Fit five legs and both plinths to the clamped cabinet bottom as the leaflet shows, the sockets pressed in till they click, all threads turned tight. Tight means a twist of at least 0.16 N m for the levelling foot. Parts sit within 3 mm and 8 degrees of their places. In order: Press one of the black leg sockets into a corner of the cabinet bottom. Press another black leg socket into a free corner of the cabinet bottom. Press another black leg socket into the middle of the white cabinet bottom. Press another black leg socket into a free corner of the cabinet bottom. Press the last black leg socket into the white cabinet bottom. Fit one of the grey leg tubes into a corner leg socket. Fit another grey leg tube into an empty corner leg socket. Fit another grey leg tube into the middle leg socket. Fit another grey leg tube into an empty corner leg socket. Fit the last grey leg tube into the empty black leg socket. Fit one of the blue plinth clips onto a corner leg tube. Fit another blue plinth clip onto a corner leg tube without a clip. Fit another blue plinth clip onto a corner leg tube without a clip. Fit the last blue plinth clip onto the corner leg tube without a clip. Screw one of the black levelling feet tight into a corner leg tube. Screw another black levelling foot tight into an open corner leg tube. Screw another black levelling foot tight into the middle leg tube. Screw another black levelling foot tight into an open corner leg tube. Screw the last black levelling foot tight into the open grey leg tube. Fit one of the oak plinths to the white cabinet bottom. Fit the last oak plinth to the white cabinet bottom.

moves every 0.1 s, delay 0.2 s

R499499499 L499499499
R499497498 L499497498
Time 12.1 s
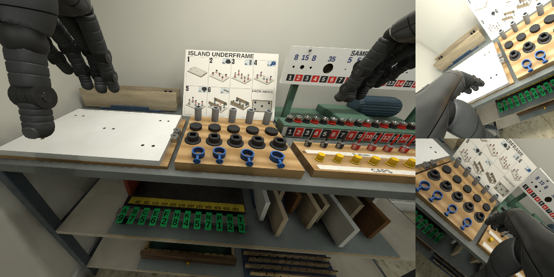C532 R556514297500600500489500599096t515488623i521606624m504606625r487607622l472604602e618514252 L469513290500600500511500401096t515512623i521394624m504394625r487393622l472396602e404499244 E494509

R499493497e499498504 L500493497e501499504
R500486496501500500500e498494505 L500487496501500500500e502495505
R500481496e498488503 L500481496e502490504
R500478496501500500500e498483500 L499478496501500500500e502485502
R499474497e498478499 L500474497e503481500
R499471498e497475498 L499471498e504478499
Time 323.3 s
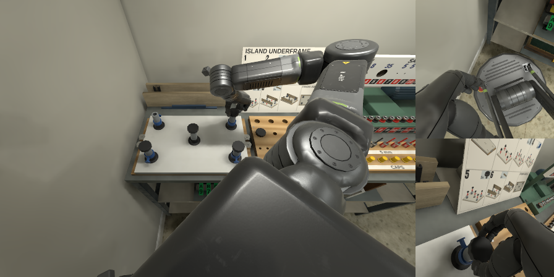C555 R529617371499600501587501549037t515520624i524572625m506572625r490543556l478542551e581550345 L457656224568571484556434450096t515512623i521394624m504394625r487393622l472396602e480618156 E454554

hold
hold
hold
Rt502513498i499493499m500494499
R498499500500499500500t501504500i500498500m500498500
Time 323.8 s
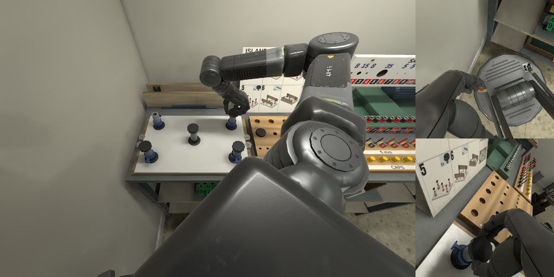C555 R529617371499600501600501507038t515520624i524572625m506572625r490543556l478542551e574549348 L457656224568571484556434450096t515512623i521394624m504394625r487393622l472396602e480618155 E454554

R498499500500498500500t500499500i500501500m500501500
R498500500500496500500t500499500i500501500m500501500
R499500500500489500500t500498500i500502500m500502500
R499500500500480500500t500498500i500502500m500503500
R499499500500464500500t500494500i500507500m500507500r500499502l500499501
R499499500500450500500t500495500r500498504
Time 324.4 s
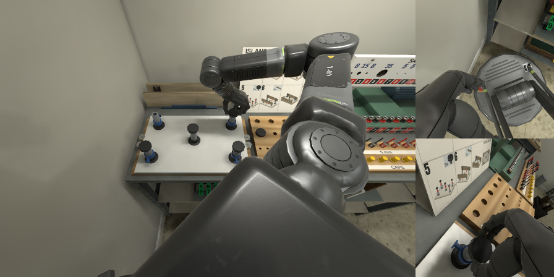C555 R529618371499600500599501514042t515517624i524574625m506574625r490543556l478542551e575549348 L457656224569571484556434450096t515512623i521394624m504394625r487393622l472396602e480618155 E454554

R499499500500441499500r500497505l501498505
R498499500500439500500t500499500r500499506
R498499500500440500500l500499503e547508455
R498499500500440500500r500500504l500500502
R498499500501441500500r500500502l500500502e542509446
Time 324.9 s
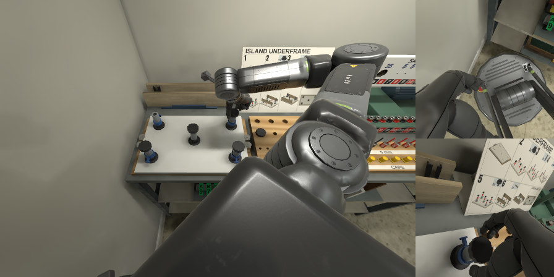C555 R529618371500600499559501581054t515512624i524581625m506581625r490540561l479539555e589551338 L457656224568571484556434450096t515512623i521394624m504394625r487393622l472396602e480618155 E454554

R498499501501441501500r500500502
R498499500500445501500l500500502e524492461 Le501498499
R499499500500449501500e514475477 Le501499499
R498499501500455501500e505464491
R498499502500460501500l501500501
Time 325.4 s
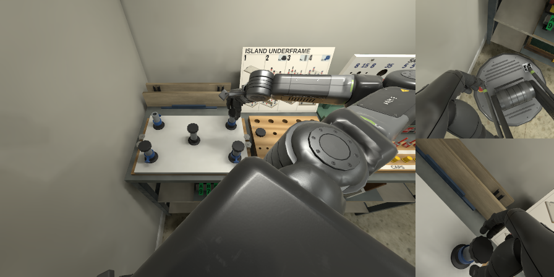C555 R528618371501600499466501594054t515512624i524581625m506581625r490541565l478539558e607552317 L457656224568571484556434450096t515512623i521394624m504394625r487393622l472396602e480618156 E454554

R498498502500465501500
R498499501500467501500
R499499500501466500500
R498499500500463500500
R498499500500461500500
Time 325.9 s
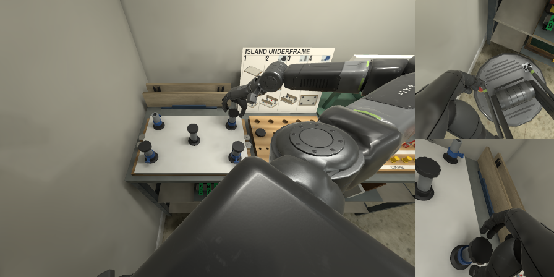C555 R528618371501600499416501554054t515512624i524581625m506581625r490541566l479539559e607542316 L457657224569571484556434450096t515512623i521394624m504394625r487393622l472396602e480618156 E454554

R497499499500456501500
R498499499500448500500
R498499499500442500500
R498499499500439500500
R499499499500451500500
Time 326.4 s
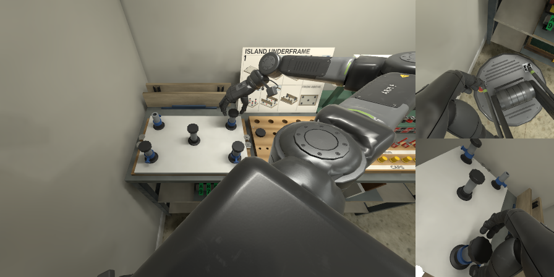C555 R528618371500600500401500487054t515512624i524581625m506581625r490541566l479539559e602547324 L456657224568571484556434450096t515512623i521394624m504394625r487393622l472396602e480618156 E454554

R499499500500472500500
hold
hold
hold
hold
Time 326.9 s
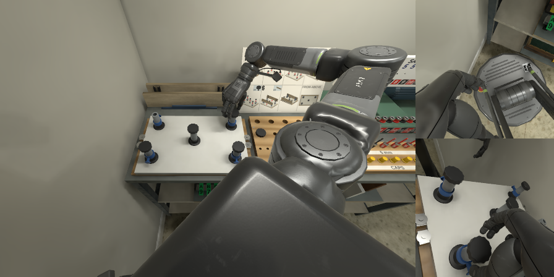C555 R528618370500600500428500430054t515512624i524581625m506581625r490541566l479539559e592550335 L457657224569571484556434450096t515512623i521394624m504394625r487393622l472396602e480618155 E454554

hold
R498500500
hold
hold
hold
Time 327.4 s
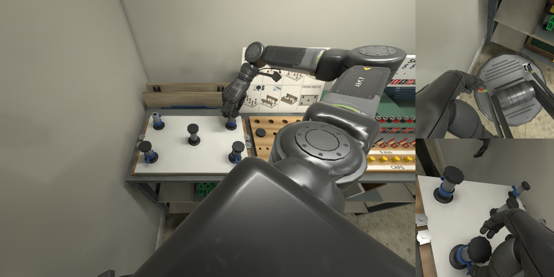C555 R528618370500600500428500430054t515512624i524581625m506581625r490541566l479539559e592550336 L457657224568571484556434450096t515512623i521394624m504394625r487393622l472396602e480618155 E454554

Rt500503500i500497500m500497500
Rt500505500i500495500m500495500
R498499501m500495500
R498499501500501500500t500505500i500495500m500495500
Rt500504500i500495500m500495500
Rt500504500i500495500m500495500
R498500499500502499500t500499500i500499500m500495500
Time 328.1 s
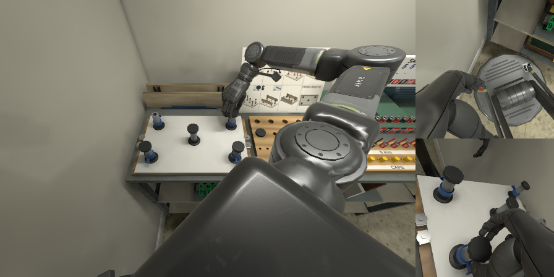C555 R528618371500600500428500431043t515517624i524575626m506575625r490541566l479539559e592550336 L457657224568571484556434450096t515512623i521394624m504394625r487393622l472396602e480618155 E454554

R498500499500505499500t500503499i499498499m500499499
R499499500500514500500t501511498i499495499m500497498r500500498l500500498
R499499500500525500500t502519497i499492499m500495498r500500497
R499499500500539500500t502519496i499491498m500492498l501500497
R499500500500550500500i499490498r500500497e527495468
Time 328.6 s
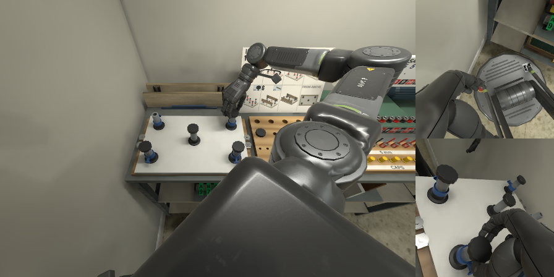C555 R528618370500600500420500440039t514518624i524573625m506572625r490541565l479539559e593550334 L457657224569571484556434450096t515512623i521394624m504394625r487393622l472396602e480618155 E454554

R499500500500553500500t502518497m499491498r500500497l501501498
R498500501500552500500l500500498
R498500501500546500500r500500497l500500498
R498500501500539500500
R498500500500533500500t503519496r500501497l500501498
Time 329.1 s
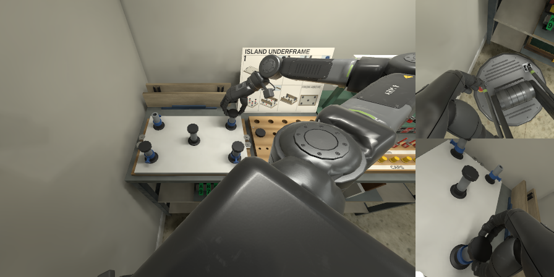C554 R528618371501600500401501516038t514519624i524572625m506572625r490541561l479540555e604546322 L456657224568571484556434450096t515512623i521394624m504394625r487393622l472396602e479618156 E454554

R498500500500531500500
R498500499500531500500e504495493
R499500499500532500500r499501498l500501498e506510492
R499500500500534500500e505523494
R499500501500537500500e501527500
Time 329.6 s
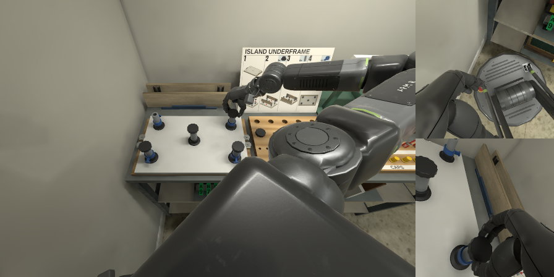C555 R528618371501600499424501565038t514519624i524572625m506571625r490541558l479540553e606540317 L456657224568571484556434450096t515512623i521394624m504394625r487393622l472396602e480618156 E454554

R498500501500543500500
R499500501500549500500
R499500501500554500500
R499501501500557499500
R499501501500558499500
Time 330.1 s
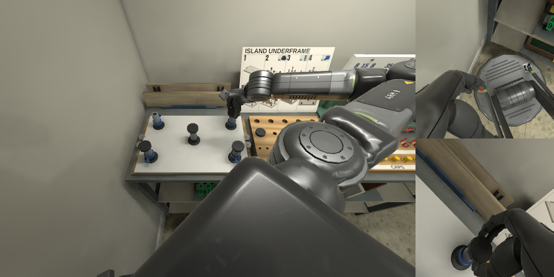C555 R528618371499600500484500599038t514519624i524572625m506571625r490542556l478541551e605549319 L456656224568571484556434450096t515512623i521394624m504394625r487393622l472396602e479618156 E454554

R499501500499557499500
R499502500499553499500
R499502499499548498500
R500502499499542498500t506519496r500501500e470500524
R500502499499535499500
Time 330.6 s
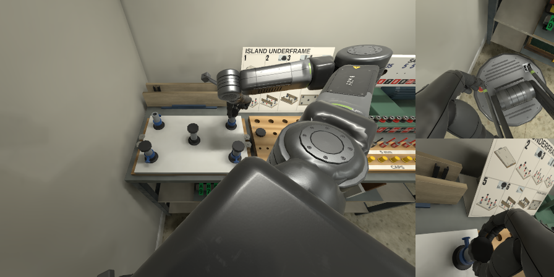C555 R528618371498600501568501573037t511519624i524572625m506572625r490542556l478541551e588551339 L457656224568571484556434450096t515512623i521394624m504394625r487393622l472396602e480618156 E454554

R499501499499527499500t510518496
R499501499498520499500t512518496
R499501500498512500500
R499501500
Rt513518497i497490498
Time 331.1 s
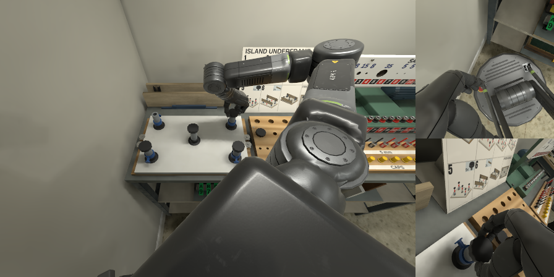C555 R529618371500600501594500535037t509520624i525572625m506572625r490543556l478541551e578551346 L457656224568571484556434450096t515512623i521394624m504394625r487393622l472396602e480618156 E454554

hold
Rt513516497i497491498
R498500500499501499500t506507499i499496499m500496499
Rt499500500i501500500m500501500
Rt500499500i501501500
Rt500498500i500502500m500502500
R499493500t501498500i500502500m500502500
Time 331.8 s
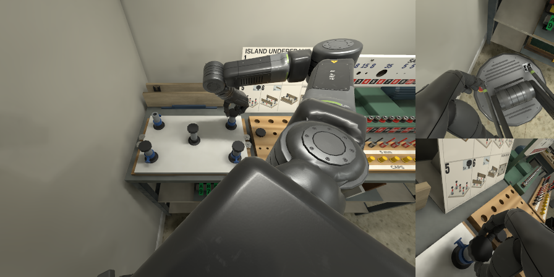C555 R529618371499600501594500533038t509519624i525573625m506573625r490543556l478541551e577551347 L457656224568571484556434450096t515512623i521394624m504394625r487393622l472396602e480618156 E454554

R499484500t501496500i500504500m500504500
R500479500500498500500t503491500i500509500m500509500r500499502l500500503
R502483500500493500500t504492501i499509500m500509500r500498506l500499503
R506488500500484500500t504495501m500506500r500499504l501498506
R511491501500474500500r500499503l500499504
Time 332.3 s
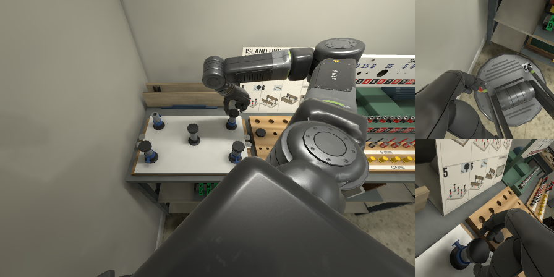C555 R529614371499600500594501533049t510514624i525578625m506578626r490542557l478541552e578551346 L457656224569571484556434450096t515512623i521394624m504394625r487393622l472396602e480618155 E454554

R516492500500464500500t502500500r500500502l500500503
R519493499500456500500l500500502e549503456
R521495497500451500500r500500502e554505443
R521497496501449500500r500500502e552506433
R521498495501449500500r500500502l501500501e546504425
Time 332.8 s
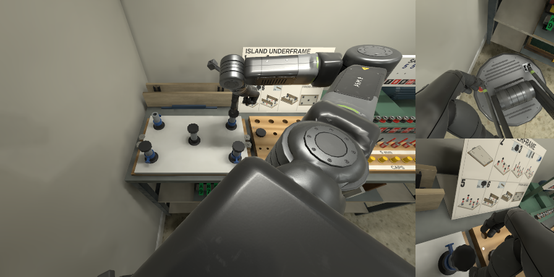C555 R535610371499600499569501572060t514509624i524584625m506584625r490541562l478540557e593550334 L457656224569571484556434450096t515512623i521394624m504394625r487393622l472396602e480618155 E454554

R520501494500449500500r500500502e538498425
R520504492500449500500e527493430
R519506491500451500500e517472445
R518507492500455500500e508460463
R515505494500463501500r500500501
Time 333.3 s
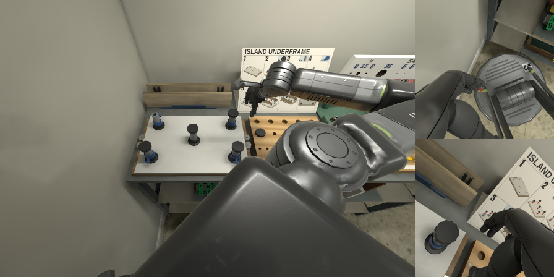C554 R545610369500600499491501600060t515509624i524584625m506584625r490541565l479540559e613551303 L456657224568571484556434450096t515512623i521394624m504394625r487393622l472396602e479618156 E454554

R513506495500469501500
R512508494501471501500
R513511493501471500500
R512515492500470500500
R511517491500469500500
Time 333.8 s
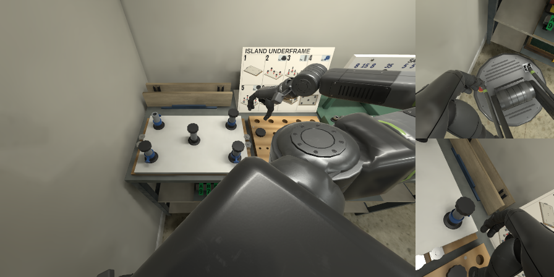C555 R553613365500600499435501576060t515509624i524584625m506584625r490541566l479540559e615537292 L456656224569571484556434450096t515512623i521394624m504394625r487393622l472396602e479618156 E454554

R510525490500469500500
R509533490500471500500
R506535493500478500500
R503529496500487500500
R500517498
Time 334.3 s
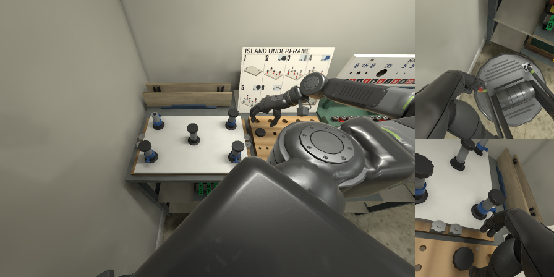C554 R559624361500600500407500536060t515509624i524584625m506584625r490541566l479540559e616548292 L456656224568571484556434450096t515512623i521394624m504394625r487393622l472396602e479618156 E454554

R499507499
hold
hold
hold
hold
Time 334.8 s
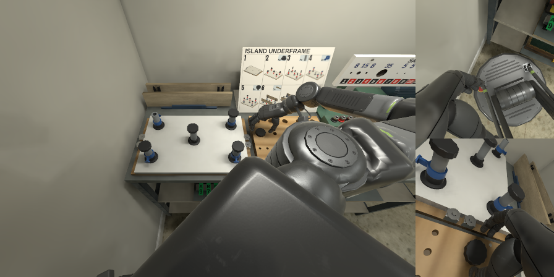C555 R561633360500600500403500525060t515509624i524584625m506584625r490541566l479540559e615553295 L456656224568571484556434450096t515512623i521394624m504394625r487393622l472396602e479618156 E454554

hold
R499498500
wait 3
R500504500t500505500i500495500m500495500
R500508500501501499500
R499511500t500505500i500495500m500495500
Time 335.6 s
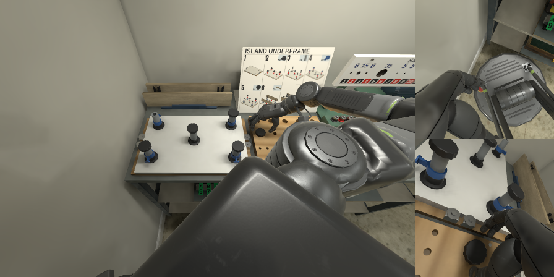C555 R561632360500600500403500525060t515509624i524584625m506584625r490541566l479540559e615552295 L456656224568571484556434450096t515512623i521394624m504394625r487393622l472396602e479618156 E454554

R498511500t500504500i500495500m500495500
R499507500500499500500t500504500i500495500m500495500
Rt500504500i500495500m500495500
Rt500504500i500495500m500495500
Rt500504500i500495500m500495500
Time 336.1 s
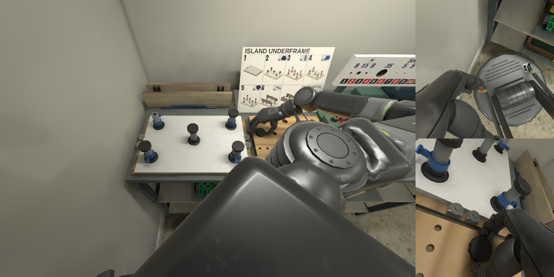C555 R561637360500600500403500525044t515516624i524576625m506576626r490541566l479540559e615554296 L456656224568571484556434450096t515512623i521394624m504394625r487393622l472396602e479618156 E454554

R498499500500499500500t500499500i500495500m500499500
R499498500t501506499i499498499m500497498r500500499
R499492500t501513498i499495499m500494498r500500497l500500498
R499483500t502520496i499493498m500492497
R499476499r500500497l501500497
R498471500t501518496i499490498m500491497r500500497
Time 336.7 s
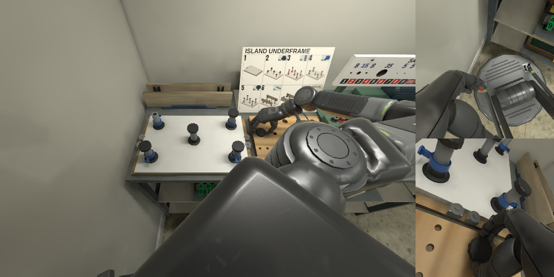C555 R561636360500600500403500524039t515518624i524573625m506572625r490541565l479540559e615554295 L456656224568571484556434450096t515512623i521394624m504394625r487393622l472396602e479618156 E454554

R495466500500499500500l501501498
R488461501500497500500r500500497l500500498
R475459502500492500500m500491498l500500498
R461459504500487500500
R446464505500483500500r500501497l500501498
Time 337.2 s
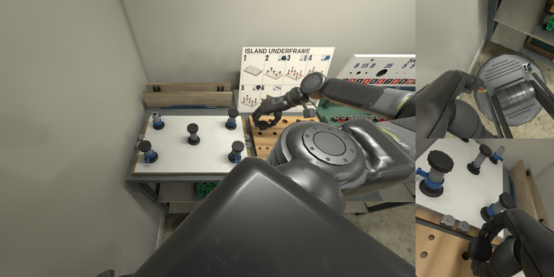C555 R560622360500600501403500523038t515519624i524572625m506572625r490541561l479540555e616549293 L456656224568571484556434450096t515512623i521394624m504394625r487393622l472396602e479618156 E454554

R437471506499480500500
R432478506499478500500
R430483506500478500500r500501498l500501498
R429488506500478500500
R428491505500477500500
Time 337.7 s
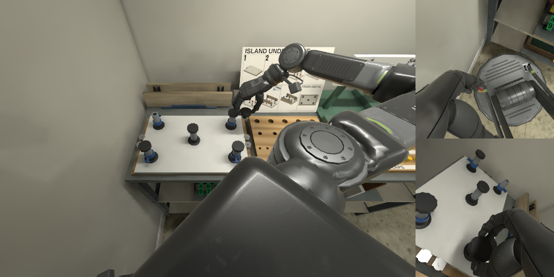C555 R535606362500600500400500494038t515519624i524572625m506572625r490541557l479541552e610547311 L456656224568571484556434450096t515512623i521394624m504394625r487393622l472396602e479618156 E454554

R427494506500476500500
R428496506501477500500
R427499506500477500500
R428500505500477501500e431503543
R427502505500477501500e425500537
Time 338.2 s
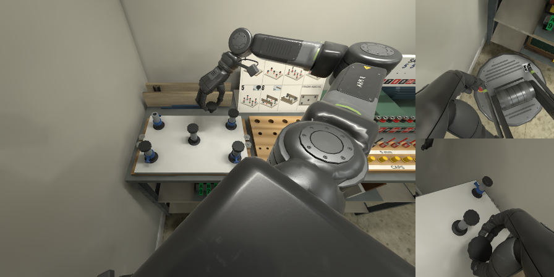C555 R501603364501600500410501457038t515519624i524572625m506572625r490542556l478542551e587550340 L457656224568571484556434450096t515512623i521394624m504394625r487393622l472396602e480618155 E454554

R429503506501477500500
R428505506501477500500
R429507505500477500500
R434509505500479500500
R441510505501482500500
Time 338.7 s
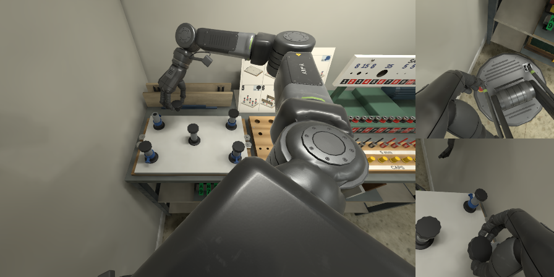C555 R467604367500600500433500426038t515519624i524572625m506572625r490542556l478542551e550552357 L457656224568571484556434450096t515512623i521394624m504394625r487393622l472396602e480618155 E454554

R457510503501487501500
R471509501501491501500
R487505501
R495501501501498500500
Re498496500
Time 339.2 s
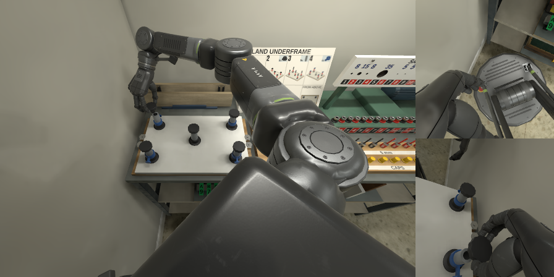C555 R443609369500600500456500410038t515519624i524572625m506572625r490542556l478542551e516556355 L457656224569571484556434450096t515512623i521394624m504394625r487393622l472396602e481618155 E454554

Rt500518496r499501500
hold
hold
hold
hold
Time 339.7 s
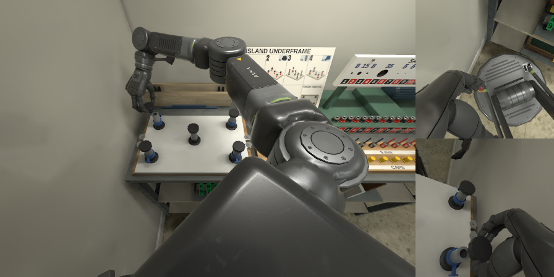C555 R441609369500600501458500409038t515519624i524572625m506572625r490542556l478542551e513555354 L457656224569571484556434450096t515512623i521394624m504394625r487393622l472396602e481618155 E454554

R501500499
hold
hold
hold
R505503501
R510506502500500501500
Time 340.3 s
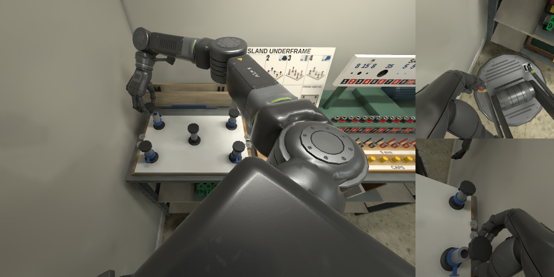C555 R442609369500600501458500409038t515519624i524572625m506572625r490543556l478542551e514555355 L457656224569571484556434450096t515512623i521394624m504394625r487393622l472396602e481618155 E454554

R509509502
R504509501
R500511499
R499512499500502500500
R499508499499510500500
